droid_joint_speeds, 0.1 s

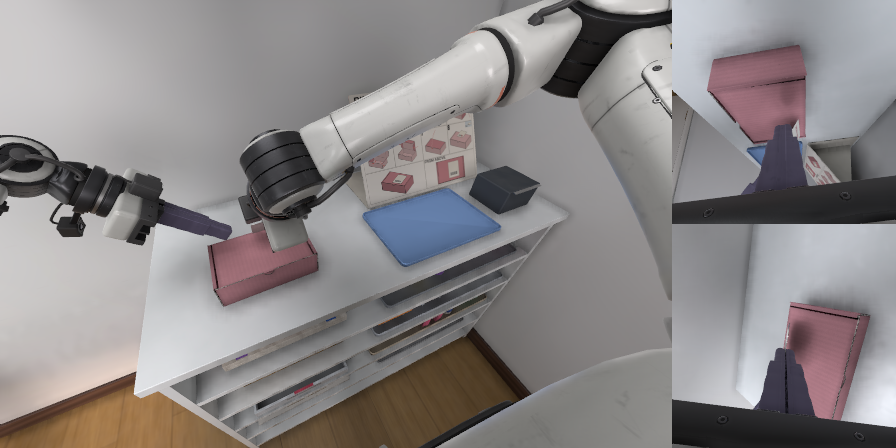R joints 118 22 -113 117 -116 69 8, 526 -51 139, 67 4 -74, -74 -5 -67, 0. L joints 88 37 -87 80 -57 61 -53, 554 41 115, 4 -71 -70, 100 5 0, 0. Torso joints 274. Base. Head -22 42. Camera 147 -31 450, 69 -28 -67, -37 -93 0

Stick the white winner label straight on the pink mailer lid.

[-0.05, 0.01, -0.04, 0.04, -0.10, -0.01, 0.07, 1.00, 0.00, 0.00, 0.00, 0.00, 0.00, 0.00, 0.00, 1.00, 0.000, 0.000, 0.000, 0.00, 0.00, 0.00]
